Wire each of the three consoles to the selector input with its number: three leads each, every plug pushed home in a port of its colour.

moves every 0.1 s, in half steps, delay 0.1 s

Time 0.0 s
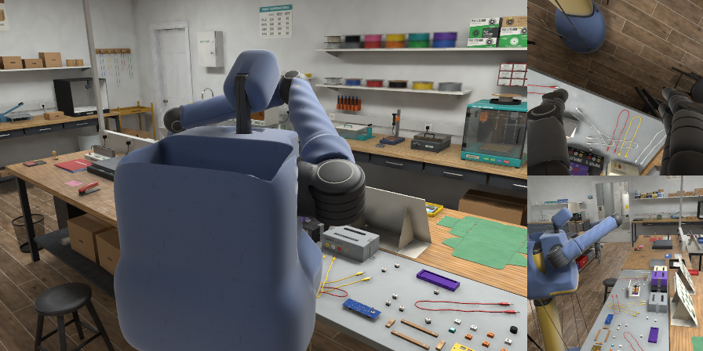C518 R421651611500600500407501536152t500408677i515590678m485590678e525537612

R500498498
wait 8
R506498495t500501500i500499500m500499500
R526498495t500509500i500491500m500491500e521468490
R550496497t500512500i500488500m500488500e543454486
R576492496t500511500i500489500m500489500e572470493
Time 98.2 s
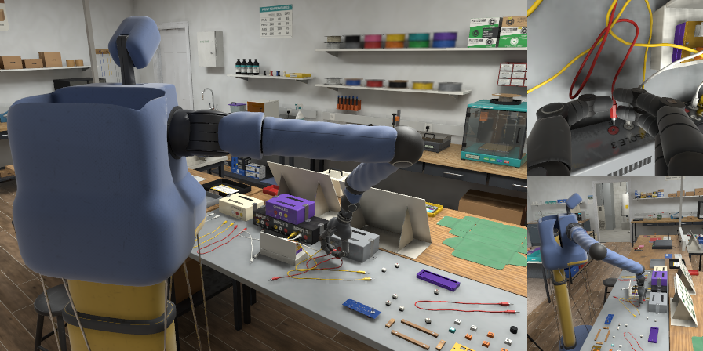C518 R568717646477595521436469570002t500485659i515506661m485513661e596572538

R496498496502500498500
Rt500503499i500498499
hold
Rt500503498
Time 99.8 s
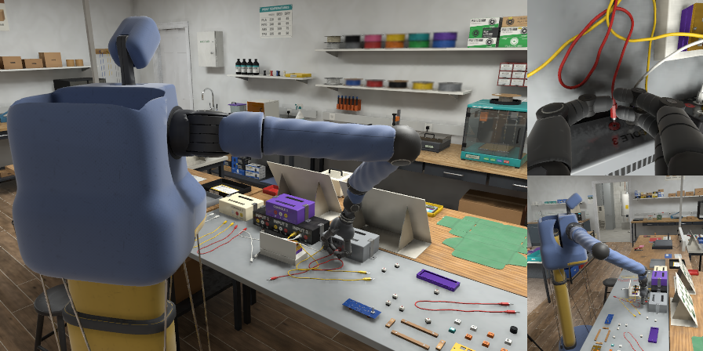C518 R571717650476595520436469571002t500485659i515506661m485512661e597572543

R502496504
hold
hold
hold
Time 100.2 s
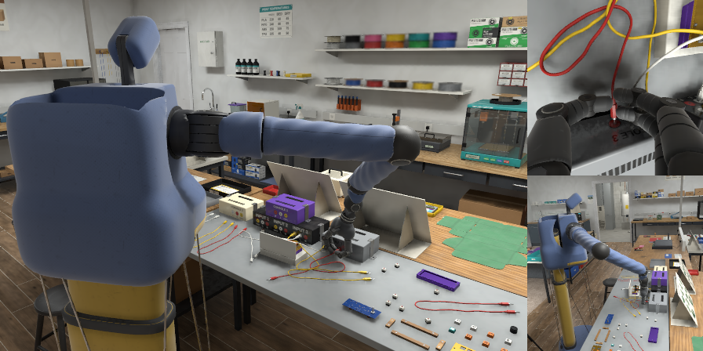C518 R572717650476595520436469571002t500485659i515506661m485512661e597572543

hold
Ri500497498
R498496502t500507496i500494497m500494497
R500496502t500511493i500491494m500490495
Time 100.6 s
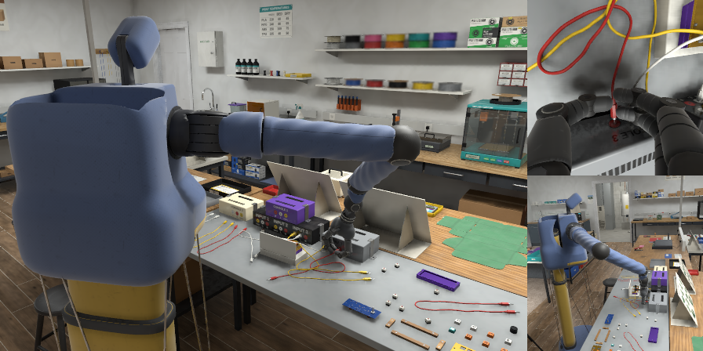C518 R572717650476595520436469571001t500485659i515505660m485512660e597572543

R500494502t500512493
R500494504i500491495m500490495
R503496506t500512493i500492495m500489495
R507496509i500491495
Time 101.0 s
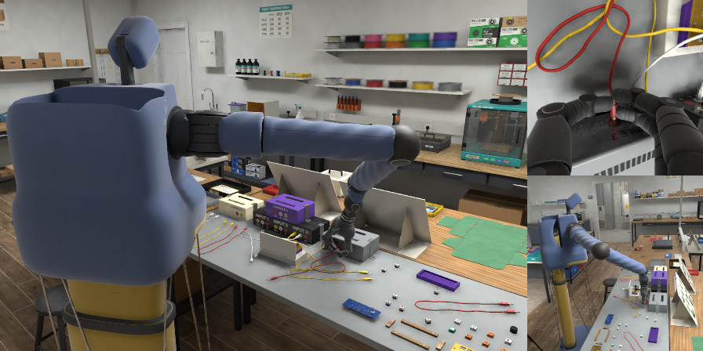C518 R572717651476595520436469571000t500486659i515503660m485512660e597572544

R507496509t500513492m500488494
R509496511t500514492i500491494
R509496511
Rt500515491i500490493m500487493
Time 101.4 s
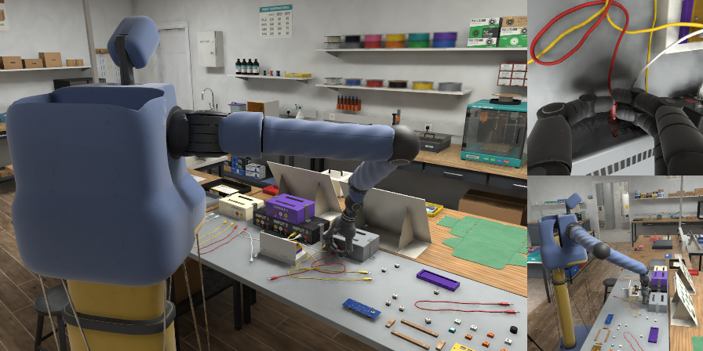C518 R573717652476595520436469571000t500486659i515503660m485512661e597572545

R503496506
R500496502t500516490i500489493m500486492
R498496498
R496496498
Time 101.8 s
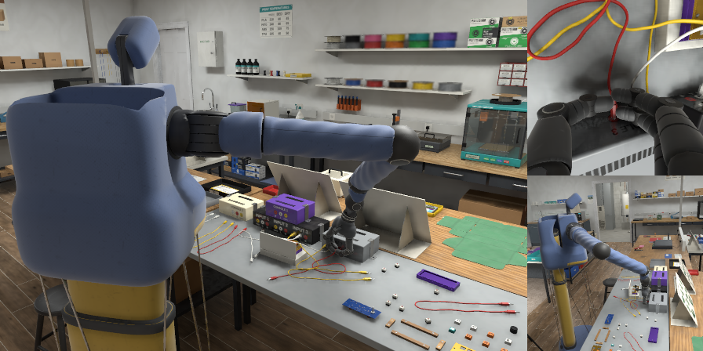C518 R574717652476595520436469570000t500486659i515503660m485512661e597572545

R496496498t500517489i500488492m500484492
hold
hold
Rt500516490i500489493m500486492
Rt500508494i500499496m500494495
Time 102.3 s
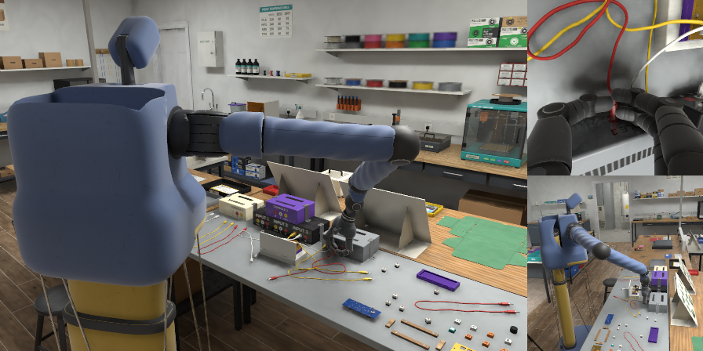C518 R573717652476595520436469570000t500486659i515503660m485511661e597572545

Rt500498499i500510500m500503499
Rt500495500i500514500m500506499
Rt500494500i500514501m500507500
R498496498t500495500i500508501
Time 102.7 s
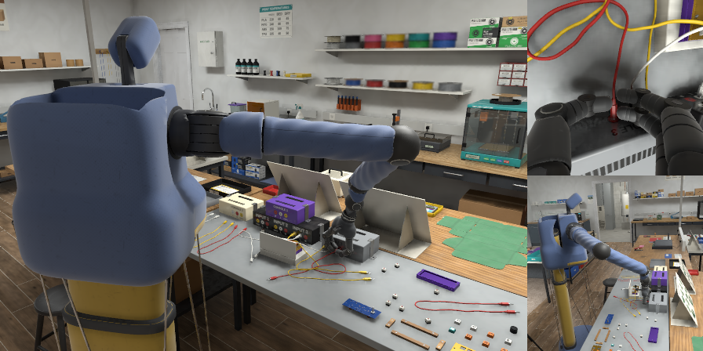C518 R573717652476595520436469570011t500482659i515515660m485516660e597572545

Rt500498500
Ri500499500
R497488494t500501500i500499500
R495472486498500498500
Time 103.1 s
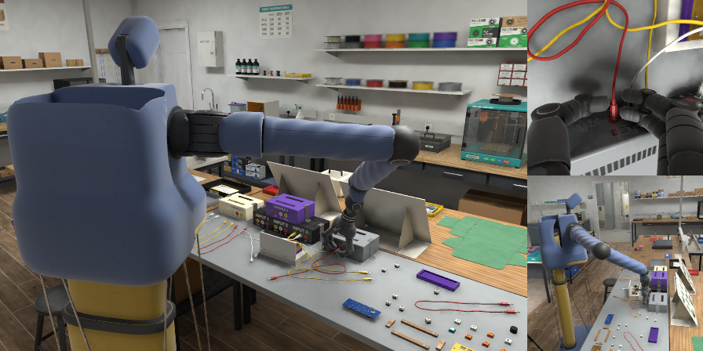C518 R573716652476595520436469571016t500480659i515518660m485519660e597572544

R481460476491500489500m500499500
R460456466479500476500
R450460465473502471500
R453468471475500470500
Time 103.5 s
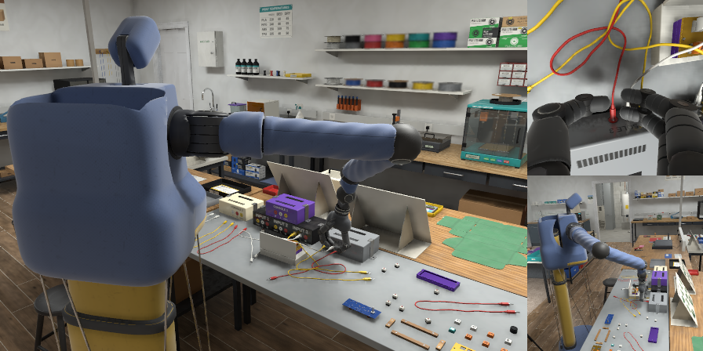C518 R567708645490599509434487574014t500481659i515518660m485518660e597570545

R468478479482500478500
hold
R496496496
R498496496
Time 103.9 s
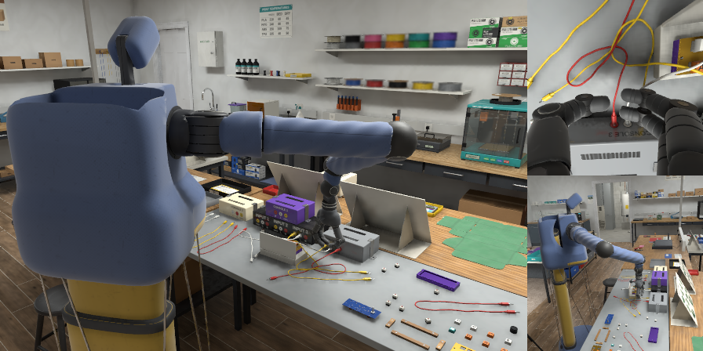C518 R564706642500600501433499574014t500481659i515518660m485518660e597571550

hold
R496482498
R494458499
R489430495498490500500
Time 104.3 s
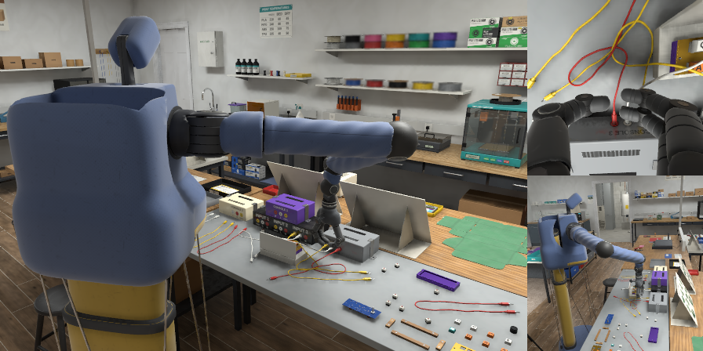C518 R564702642500600501433499574014t500481659i515518660m485518660e597570549

R481404488498474500500
R470400481500452500500
R464416478500432500500
R460438478498420500500
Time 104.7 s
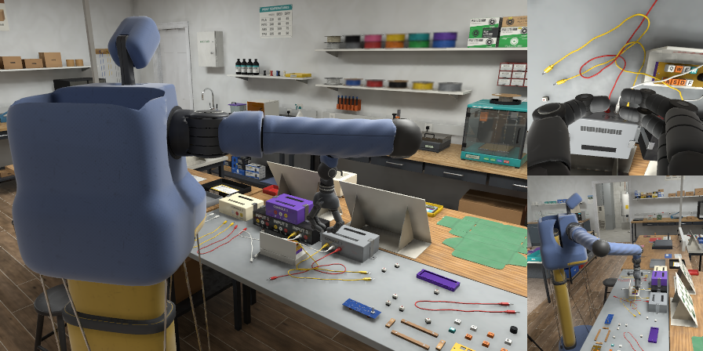C518 R558682639500600502412499547014t500481659i515518660m485518660e597566542

R459456476498416498500e501490494
R462468478498414498500e501490494
R462478478498414500500
R461486476498416500500
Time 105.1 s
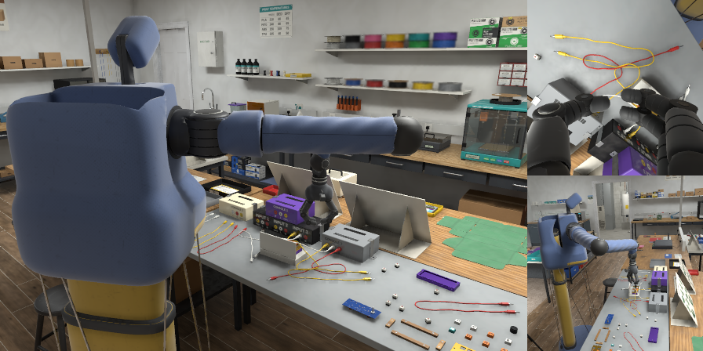C518 R550675634500600501401500484014t500481659i515518660m485518660e597564540

R461492476498416500500
R462498478500416500500
R462504478500416500500
R464510478498416500500
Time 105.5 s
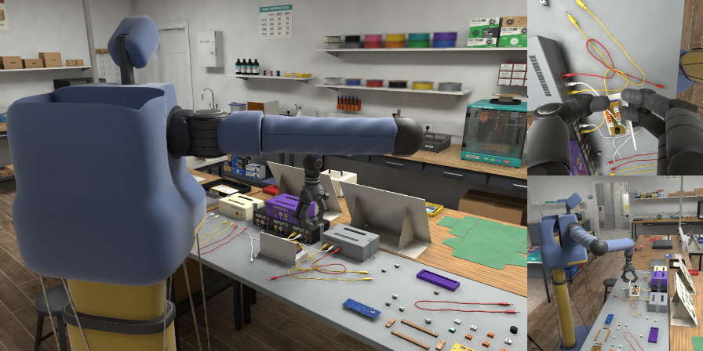C518 R543675629500600501431500428014t500481659i515518660m485518660e597565540

R462518478498418500500
R461528476500418500500
R461536476500416500500
R461552476500418500500e503506510
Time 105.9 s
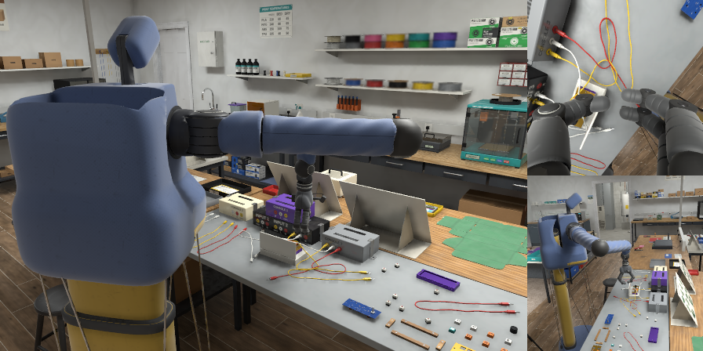C518 R535682624500600500488500401014t500481659i515518660m485518660e597567543

R461574476500420502500e500506518
R466590479500434502500e498518524
R472602481500456500500
R482596486502476500500
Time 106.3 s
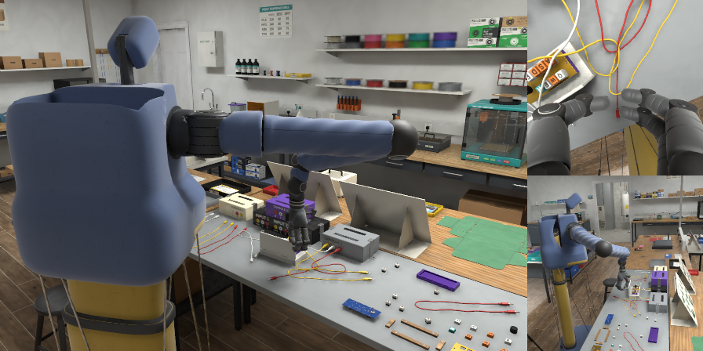C518 R528702620500600499536499407014t500481659i515518660m485518660e597571552

R491576493
R495546494
R498518496
hold
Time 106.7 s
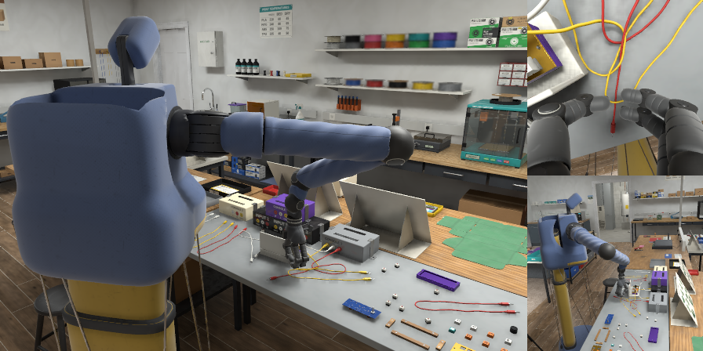C518 R527713619500600499540500408014t500481659i515518660m485518660e596575555

hold
hold
R477506490
R454514481
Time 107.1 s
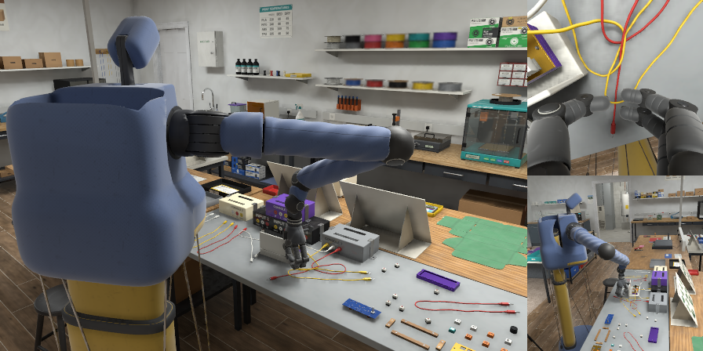C518 R525714618500600500540500408014t500481659i515518660m485518660e596576555

R439520474
R435524472e494520539
R439528474
R449528477
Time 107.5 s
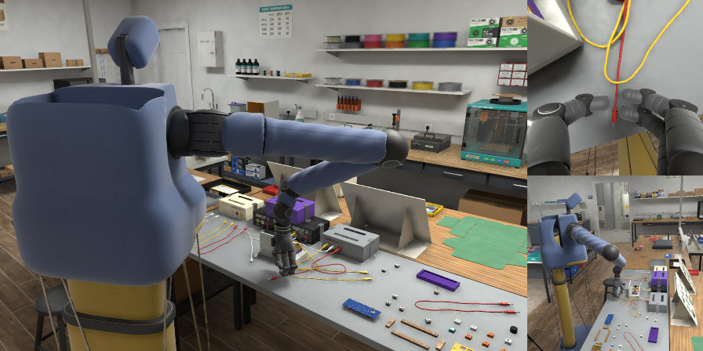C518 R512720613500600500540500408014t500481659i515518660m485518660e594581565

R470528483
R487524493
R498514498
hold
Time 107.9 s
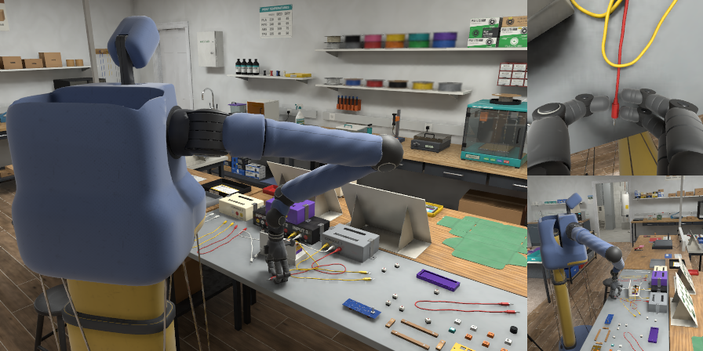C518 R509725611500600500540500408014t500481658i515517659m485518659e593584569

hold
R498502500m500500501
R498500500t500503501i500497501m500497501
Rt500504501i500496501m500496501
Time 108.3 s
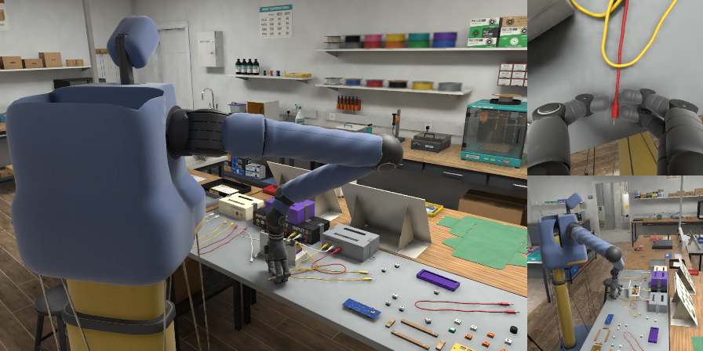C518 R509725611500600500540500408013t500482658i515517660m485517660e593584568

hold
Rt500504500i500495500m500495500
Ri500495500m500495500
Rt500498500i500495500m500501500
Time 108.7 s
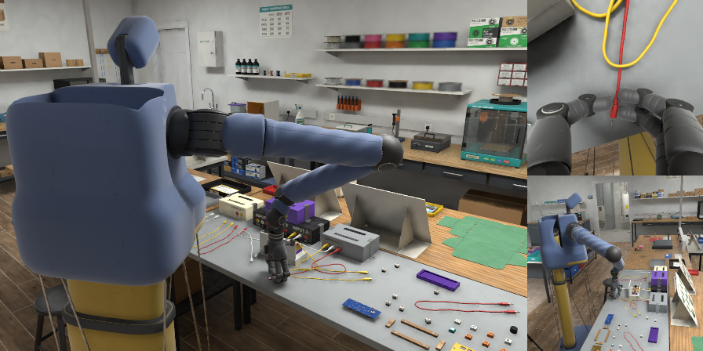C518 R509724611500600500540500408005t500485659i515512660m485513660e593584568

Ri500495500m500501500
Ri500495500
Ri500495500
hold
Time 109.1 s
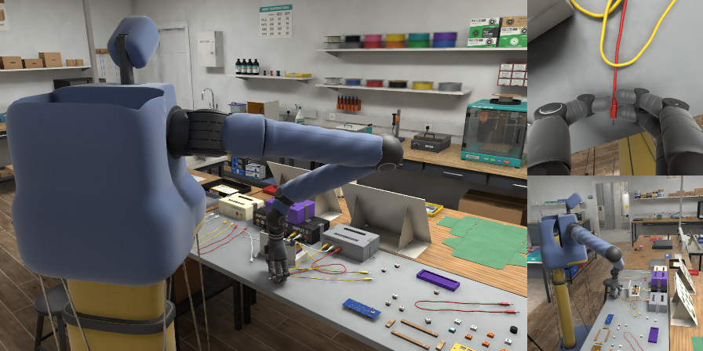C518 R509725611500600500540500408005t500483658i515508660m485514659e593584568

Ri500495501
hold
Rt500502500i500499500m500499500
Rt500504499i500499499m500497499
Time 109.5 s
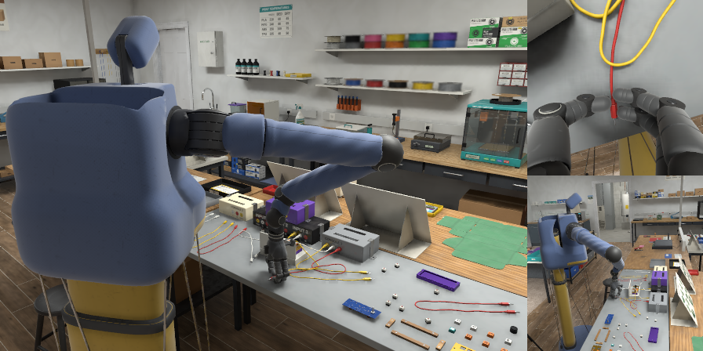C518 R509724611500600500540500408004t500483658i515505660m485514660e593584568

R498500500
R498494498
R498488498t500503499
R498482498
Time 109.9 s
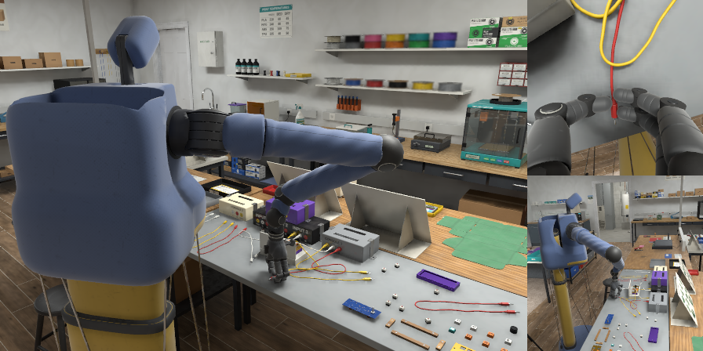C518 R509724611500600500540500408003t500484658i515506660m485514660e594584568

R498480498t500502499i500499499m500498499
R498478500
R498478500
hold
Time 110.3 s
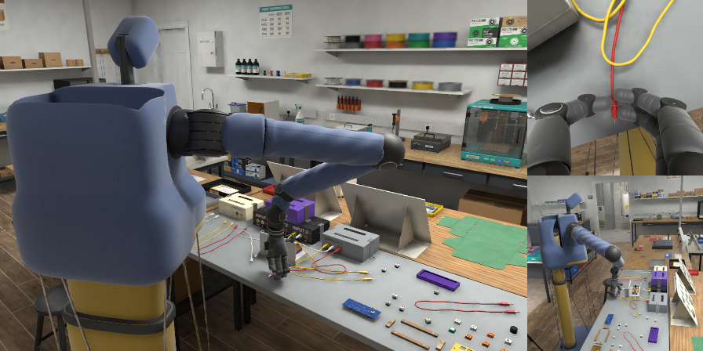C518 R509720611500600500540500408004t500484658i515507660m485514660e594582566

R496494498
hold
hold
hold
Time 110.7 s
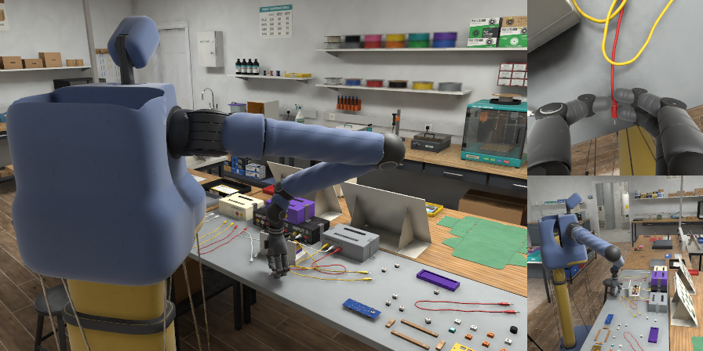C518 R509719611500600500540500408004t500484658i515507660m485514660e594582567

hold
hold
R498498496
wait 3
R501472506
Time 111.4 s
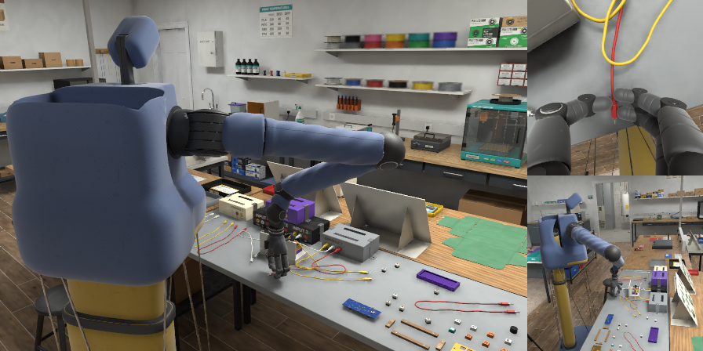C518 R509719611500600500540500408004t500484658i515507660m485514660e594582566

R507442513
R512418521e508460475
R515404525498502500500e508452477
R517394530498506498500
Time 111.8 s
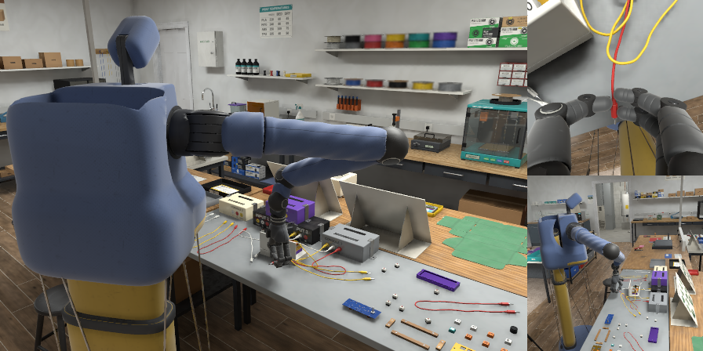C518 R512703615499600500539501408004t500484658i515507660m485514660e595574562

R518390534498510498500t500503499i500498499m500497499
R520392540498516498500
R520392542496522498500i500497499
R523394546494530499500
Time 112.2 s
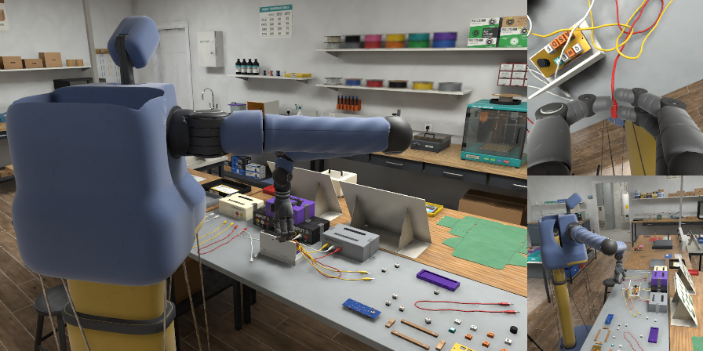C518 R516680624500600499528499404003t500485658i515507660m485514660e596566560

R521398550494536499500
R516420543494536499500t500503499
R511442533496534498500i500497498
R511454529496532498500e496440517
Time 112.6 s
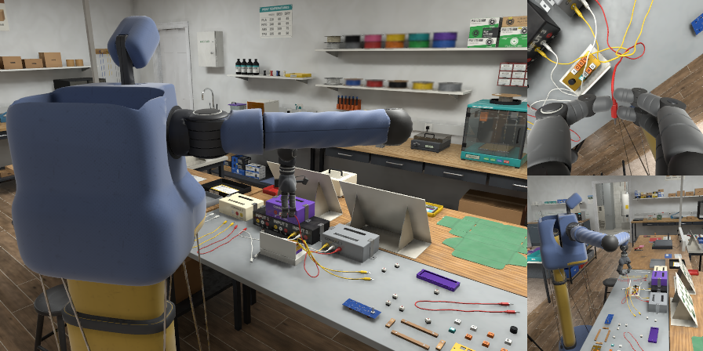C518 R521663633499600496502496400003t500485658i515506661m485514660e596560562

R511454529496530498500e492436521
R516440543494550499500i500498499e490434525
R524430560490572501500e490440525
R524440562490580503500e490458521
